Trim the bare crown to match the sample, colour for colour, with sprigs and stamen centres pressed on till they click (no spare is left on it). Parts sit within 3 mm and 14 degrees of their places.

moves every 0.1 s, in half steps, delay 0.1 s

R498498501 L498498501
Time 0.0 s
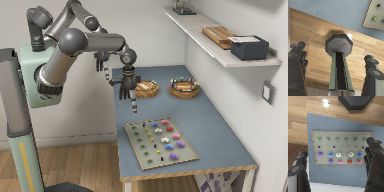C527 R483667555500600500463500593126t500425645i523574647m500574647r477574647e436576497 L440667649500600500537500407126t500576645i523426647m500426647r477426647e391580705

Li500498499r500498499
Li500490495r500490495
Li500486493r500486493
L496500499i500480489r500480489
Li500485491r500485491
Li500487491r500487491
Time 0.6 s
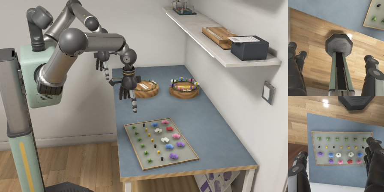C527 R483667555500600500463500593126t500425645i523574647m500574647r477574647e436576498 L440667649500600500537500407126t500576645i523408638m500426647r477408638e391580705

Li500491493r500491493
hold
hold
B500500497
B501501491
B503501481
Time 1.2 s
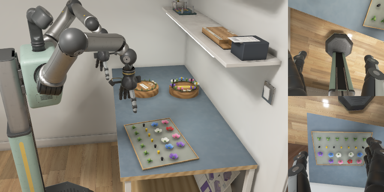C527 R483667555500600500464500593126t500425645i523574647m500574647r477574647e436576497 L440667649500600500537500407126t500576645i523399630m500426647r477399630e392580705

B505502472
B506503463
B506503455
B508503447
B509504440
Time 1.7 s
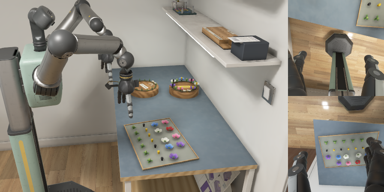C527 R480667542500600500475500597126t500425645i523574647m500574647r477574647e426576490 L449667640500600500525500403126t500576645i523399630m500426647r477399630e407580702

B510504434
B510504430
B511504426
L498498501 B511505423
B512505421
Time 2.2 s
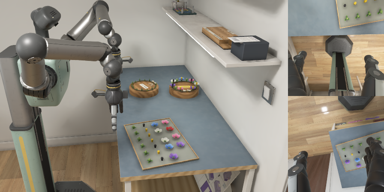C527 R467667516500600500501500600126t500425645i523574647m500574647r477574647e402576479 L462667619500600500500500400126t500576645i523399630m500426647r477399630e438580688

B512505420
B512505420
B511505423
B511504426
B511504429
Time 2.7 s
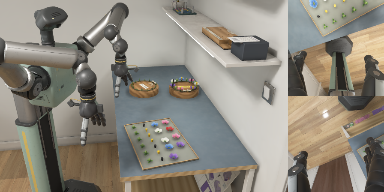C527 R444667490500600500531500595126t500425645i523574647m500574647r477574647e371576475 L471667590500600500470500405126t500576645i523399630m500426647r477399630e468580664

B510504434
B509504440
B508503447
B507503455
B505503464
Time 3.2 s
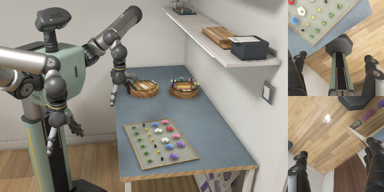C527 R421667475500600500553500585126t500425645i523574647m500574647r477574647e347576478 L471667565500600500447500415126t500576645i523399630m500426647r477399630e487580638

B504502472
B503501481
B501500490
hold
hold
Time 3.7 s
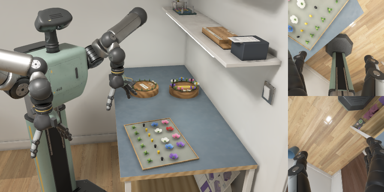C527 R411667470500600500561500579126t500425645i523574647m500574647r477574647e337576481 L469667556500600500439500420126t500576645i523399630m500426647r477399630e492580626

hold
hold
hold
hold
hold
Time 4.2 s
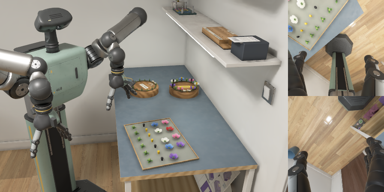C527 R411667471500600500561500580126t500425645i523574647m500574647r477574647e337576481 L469667556500600500439500420126t500576645i523399630m500426647r477399630e492580626

hold
R499488504e504490499 L499488504e501492498
R499474504e504474499 L499474502e501476498
R499458502e504462499 L499460502e501462498
R499448502e504456501 L499450504e498456499
R499448504e503454503 L499448504e498456501
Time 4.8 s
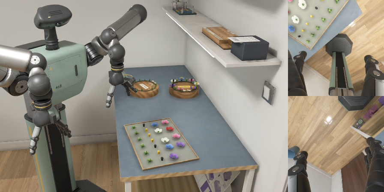C527 R411662470500600500561500580126t500425645i523574647m500574647r477574647e337571481 L469662556500600500440500420126t500576645i523399630m500426647r477399630e492575627

R499454504e503456503 L499454504e498458499
R499460502e504460499 L499460502e501462496
R499460502e505460497 L499460502e501462496
R499460502e504460499 L499460502e501462496
R499458504e504460499 L497460503e501462498
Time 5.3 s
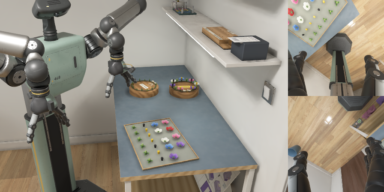C527 R411650471500600500561500580126t500425645i523574647m500574647r477574647e337559481 L469649556500600500439500420126t500576645i523399630m500426647r477399630e491563627

R499466504e505462497 L497466503e503464497
R499480504e506472493 L499480504e505474495
hold
hold
hold
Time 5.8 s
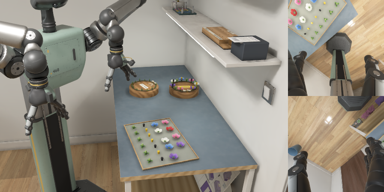C527 R411643471500600500561500580126t500425645i523574647m500574647r477574647e337551481 L469642556500600500440500420126t500576645i523399630m500426647r477399630e492555626

hold
R497496503
L501508513500494500500t500497500m500504500e498498506
L504528524500486500500t500493500m500507500e500498516
L510550540500478500500t500490500m500509500e514514524
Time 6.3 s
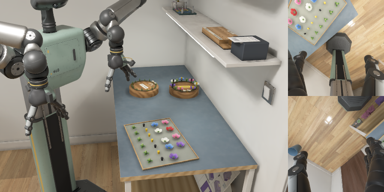C527 R411643470500600500561500580126t500425645i523574647m500574647r477574647e337552481 L469643556500600500441500419126t500575645i523399630m500427647r477399630e492555627

L514572557500474500500t500489500m500510500e531534531
L515582566500472500500t500491500m500510500e538546535
L517586567500470500500t500492500m500511500e542560536
L515586566498470499500t500494500m500511500e540566538
L513584566501470498500t500494499m500511499
